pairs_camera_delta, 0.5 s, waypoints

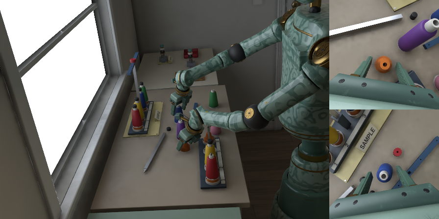R 71 4 1905, -13 74 67, 74 -38 56, 67. L 92 160 1690, -25 63 74, 74 -37 57, 66. Base. Camera 936, -11 -89 -45

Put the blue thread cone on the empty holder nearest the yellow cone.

R: position x=+0 y=+0 z=+0 grip=-31 | L: position x=-1 y=+0 z=+0 grip=-27 | base forward=+0 left=+0 turn_left=+0.0
